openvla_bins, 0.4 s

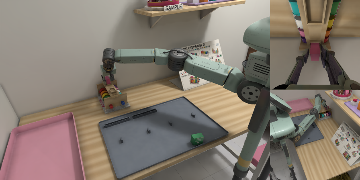R -180 -70 1165, -16 45 88, -92 25 -30, 37. Base. Camera 668, -7 -86 -51

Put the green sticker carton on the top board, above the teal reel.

128 118 121 128 128 128 78 128 128 128
